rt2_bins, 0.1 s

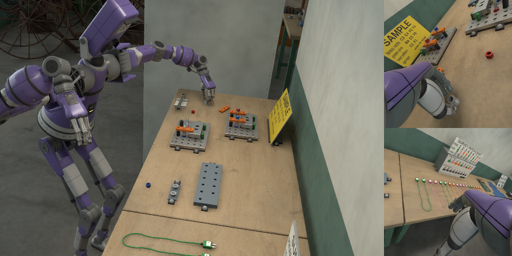R 375 -406 318, 0 0 -100, 92 -38 0, 96, tips 15 -12 123, 21 106 124, 4 106 125, -13 107 122. L 319 673 36, 0 0 -100, -91 41 0, 25, tips 16 -29 123, 24 -68 125, 6 -68 125, -10 -40 66. Base. Camera 1177 -1189 954, -39 78 -48, 87 48 7

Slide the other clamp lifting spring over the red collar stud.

0 128 128 128 128 128 128 0 128 128 128 128 128 128 128 128 128 128 128 128 128 128 125 128 128 128 176 128 128 128 128 129 128 128 128 128 128 128 128 128 128 128
